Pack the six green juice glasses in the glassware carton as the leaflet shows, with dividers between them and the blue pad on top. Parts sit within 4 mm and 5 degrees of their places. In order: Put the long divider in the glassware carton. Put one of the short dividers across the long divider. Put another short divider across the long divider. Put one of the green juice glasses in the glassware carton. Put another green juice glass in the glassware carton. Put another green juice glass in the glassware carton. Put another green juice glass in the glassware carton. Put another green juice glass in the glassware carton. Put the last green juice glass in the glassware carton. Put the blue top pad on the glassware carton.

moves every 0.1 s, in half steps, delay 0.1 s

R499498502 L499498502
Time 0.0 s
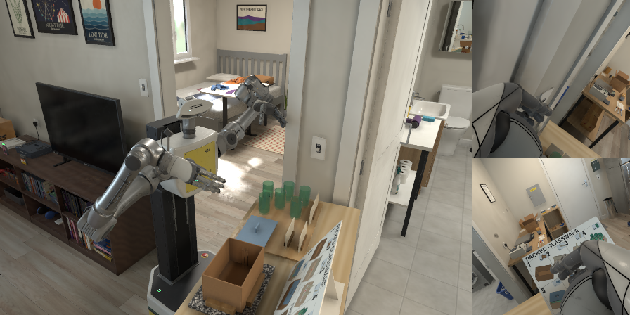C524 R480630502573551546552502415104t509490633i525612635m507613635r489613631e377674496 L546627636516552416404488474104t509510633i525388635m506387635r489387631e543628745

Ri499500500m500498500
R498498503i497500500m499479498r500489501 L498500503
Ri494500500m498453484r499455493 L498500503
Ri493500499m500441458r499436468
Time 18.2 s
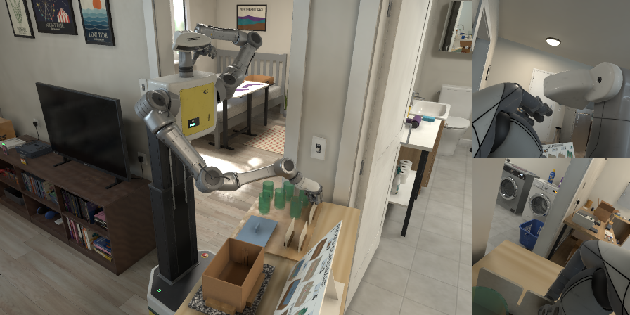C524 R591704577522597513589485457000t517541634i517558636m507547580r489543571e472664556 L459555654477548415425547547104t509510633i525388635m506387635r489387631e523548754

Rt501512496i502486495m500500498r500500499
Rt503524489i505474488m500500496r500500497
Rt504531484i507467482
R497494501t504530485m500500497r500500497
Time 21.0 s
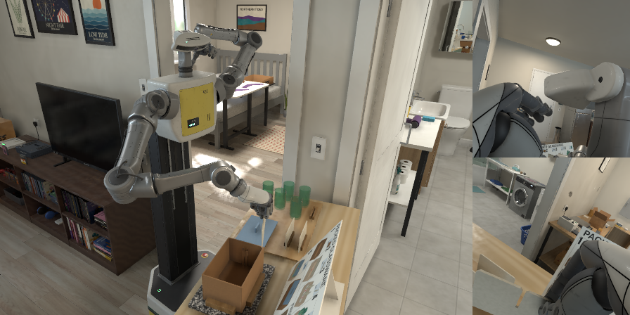C524 R524669496519597517596485477000t517543634i518555635m507548568r489547560e404637500 L458555654477548415425547547104t509510633i525388635m506387635r489387631e523548753

R432502421499496502500t504531485
R432504421502494501500t504531485
R434508422502494501500t505531485i506469484
R438510427500496500500t505531485
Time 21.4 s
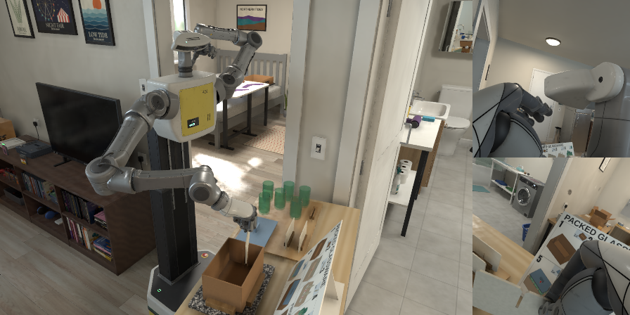C524 R510670481518597518597485480000t517543634i518555635m507548568r489547560e391627497 L458555653477548415425547547104t509510633i525388635m506387635r489387631e523548753

R449514445500496500500t504531485
R465514464t504531485
R484508484t505531485
R495500497499500502500t505531485
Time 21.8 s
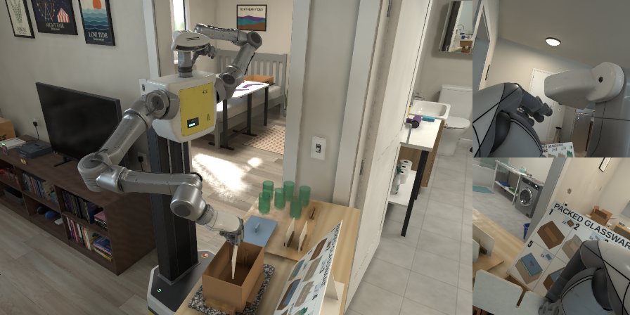C524 R499674467518596519597485483000t517543634i518555636m507548568r489547560e386624497 L458555653477548415425547547104t509510633i525388635m506387635r489387631e523548753

Rt505531485
Rt505531485
Rt505531485
Rt505531485
R501498503t505531485
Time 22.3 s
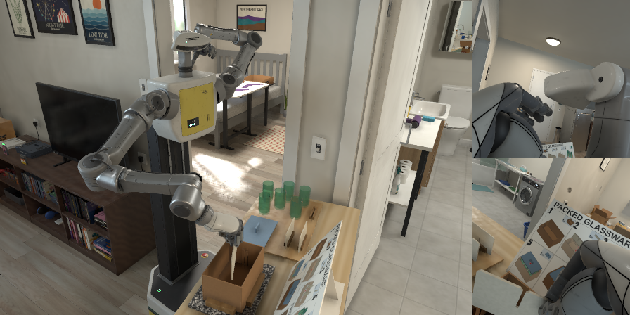C524 R499674467517597519597486483000t517543634i518555636m507548568r489547560e386623497 L458555653477548415425547547104t509510633i525388635m506387635r489387631e523548753

Rt505531485
R500498504t505531485
Rt505531485
Rt505531485
Rt505531485
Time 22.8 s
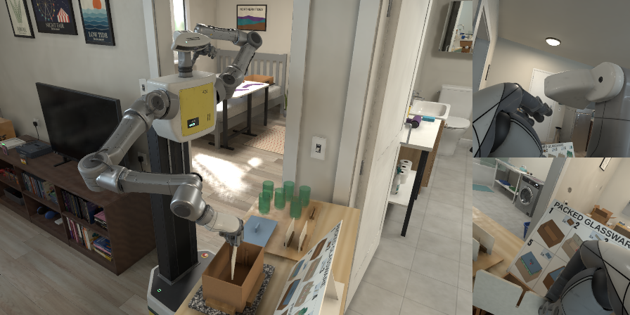C524 R499674467517597519597486483000t517543634i518555636m507548568r489547560e386623497 L458555653477548415425547547104t509510633i525388635m506387635r489387631e523548753

R498500503500502500500t505531485
R496504507500506500500t505531485
R497512510500508500500t505531485
R499524506t505531485
R498528503500504500500t505531485
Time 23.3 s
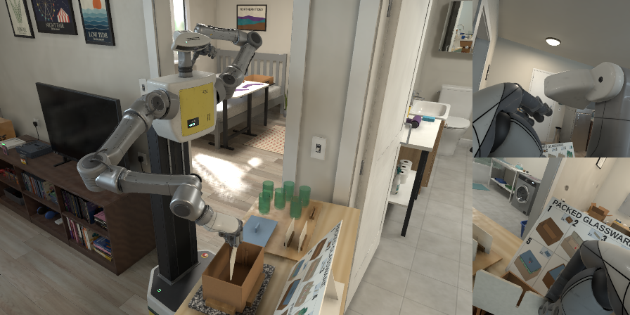C524 R499675468518597518597486480000t517543634i518555636m507548568r489547560e385624498 L458555653477548415425547547104t509510633i525388635m506387635r489387631e523548753

R499522502500508500500t505531485
R499514502500516500500t505531485
R498508503500524500500t505531485
R497504505498528499500t505531485
